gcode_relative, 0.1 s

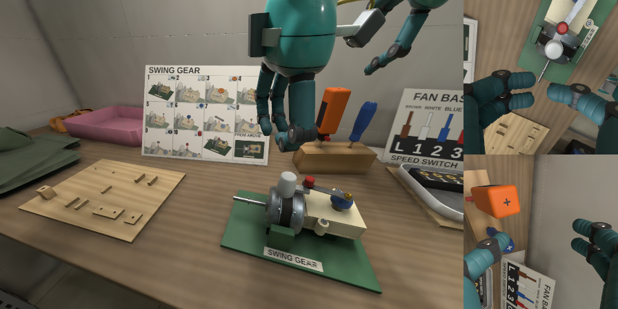R 603 -233 299, 64 4 -77, 77 2 64, 67, tips 0 -43 145, 12 42 147, -12 42 147. L 399 -37 190, 14 -4 -99, -97 -20 -13, 11, tips 0 15 130, 12 -13 131, -12 -14 131. Base. Head 5 32. Camera 197 9 287, 84 8 -53, 9 -100 0

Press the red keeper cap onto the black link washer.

T1 G91 G1 X0.0 Y0.0 Z0.0 A0.0 B0.0 C0.0 S67.5
T2 G91 G1 X2.4 Y17.2 Z5.9 A-1.4 B-1.2 C6.2 S10.8
